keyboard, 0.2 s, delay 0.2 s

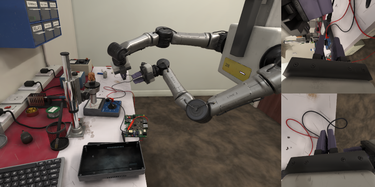R -83 341 899, 12 86 49, 91 -30 30, 5. L -14 344 849, -89 32 -33, 31 95 9, 21. Base. Camera 438, 2 45 89, 100 -5 0

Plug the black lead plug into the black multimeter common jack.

R> d1 f1 x5
